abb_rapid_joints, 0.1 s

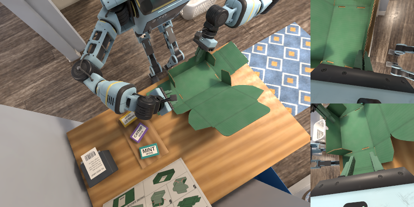R joints 116 54 -78 89 -55 78 -54, 539 -220 926, -11 66 -74, 99 -1 -15, 44. L joints 111 33 -77 132 -112 75 4, 411 9 896, 26 -46 -85, -96 0 -29, 3. Torso joints 335. Base. Camera 704 -348 1581, -26 6 -96, 49 87 -8
T_ROB_R: MoveAbsJ [115.6,54.4,-78.5,89.3,-55.4,78.5,-54.0], vmax, fine, tool0;
T_ROB_R: g_MoveTo 44.4;
T_ROB_L: MoveAbsJ [110.5,32.9,-77.4,131.6,-111.9,75.3,3.9], vmax, fine, tool0;
T_ROB_L: g_MoveTo 2.6;
Set_torso [335.1];
Set_base [0.0,0.0,0.0];

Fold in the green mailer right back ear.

T_ROB_R: MoveAbsJ [115.5,49.4,-77.7,72.6,-51.6,87.7,-60.3], vmax, fine, tool0;
T_ROB_R: g_MoveTo 52.5;
T_ROB_L: MoveAbsJ [110.4,32.9,-77.4,131.5,-111.8,75.0,3.7], vmax, fine, tool0;
T_ROB_L: g_MoveTo 0.0;
Set_base [0.1,0.0,0.0];
